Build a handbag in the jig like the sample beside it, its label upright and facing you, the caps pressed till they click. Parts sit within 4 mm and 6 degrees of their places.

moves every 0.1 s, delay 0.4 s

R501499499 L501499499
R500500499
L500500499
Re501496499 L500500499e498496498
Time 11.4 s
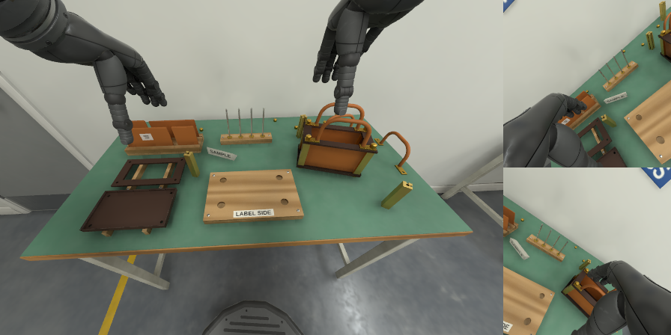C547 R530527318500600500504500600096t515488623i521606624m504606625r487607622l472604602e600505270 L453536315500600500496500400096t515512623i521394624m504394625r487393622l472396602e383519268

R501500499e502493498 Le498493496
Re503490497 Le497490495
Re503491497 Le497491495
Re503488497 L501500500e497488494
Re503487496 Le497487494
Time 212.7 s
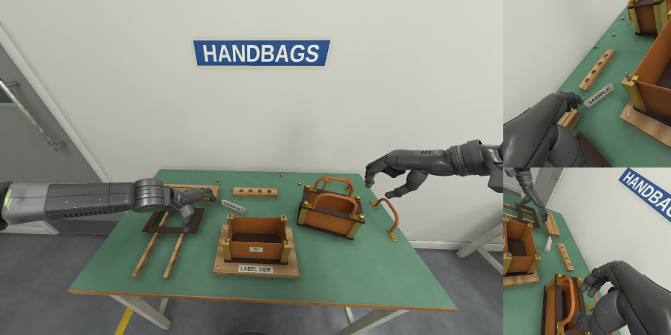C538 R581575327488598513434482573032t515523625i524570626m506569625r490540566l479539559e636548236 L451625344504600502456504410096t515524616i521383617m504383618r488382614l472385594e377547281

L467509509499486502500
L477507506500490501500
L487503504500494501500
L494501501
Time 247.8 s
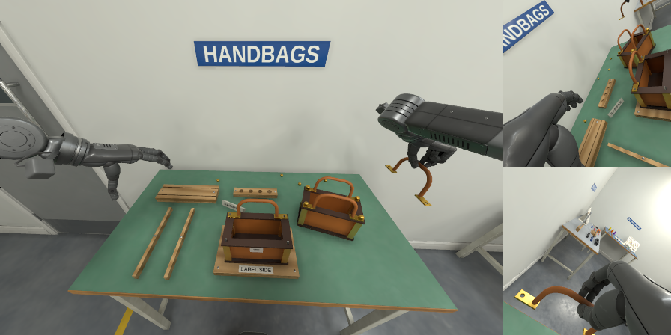C538 R626575353526596500596474501007t515536624i523558625m506558625r490543556l478542551e615531279 L427576334513598511428517433096t516525615i521380615m504380617r487379613l472384593e364550248

R439495479499478500500e496492500
R439495480500479500500e492485501
R439495480500479501500e487479503
R439495479500479501500e485479504
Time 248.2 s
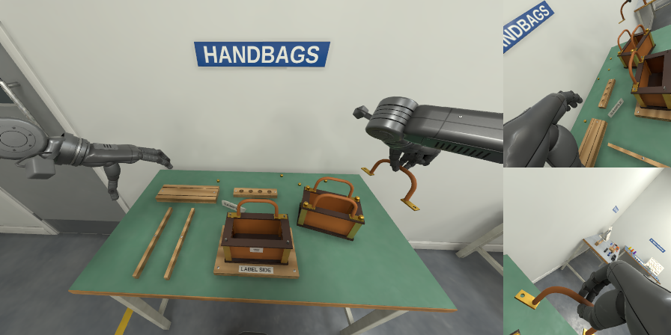C538 R601572345525596509591474532007t515536624i523558625m506558625r490543556l478542551e618527274 L427576334513598511428517433096t516525615i521380615m504380617r487379613l472384593e364550249

R439494479499478501500e484483507
R440495479499478501500e480480507
R441494480499478501500e476475506
R441495480500479500500e473475508
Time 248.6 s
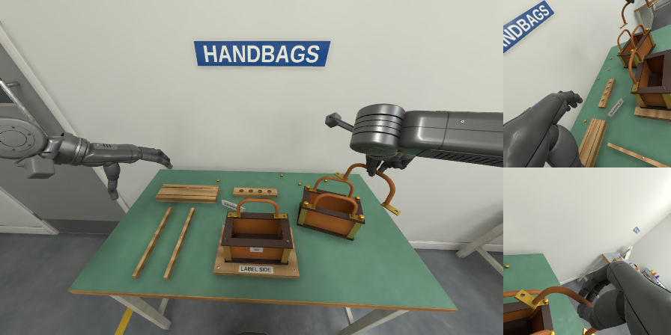C538 R580571339522596515581473553007t515536624i523558625m506558625r490543556l478542551e615523274 L427576334513598511428517433096t516525615i521380615m504380617r487379613l472384593e364550249

R440495480500479500500e472481511
R440495480500478501500e472485512
R441494480499478501500
R442494480499478501500
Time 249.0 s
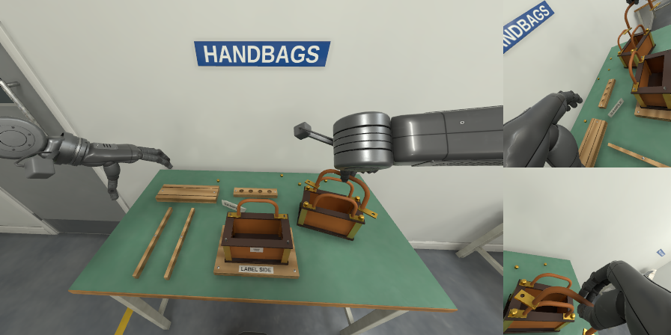C538 R557569331517596520562474574007t515536624i523558625m506558625r490543556l478542551e608514277 L427576334513598512428517433096t516525615i521380615m504380617r487379613l472384593e364550249

R441495480499478501500
R442496480500478501500e467490511
R444498481500478501500e467491510
R452510484500481500500
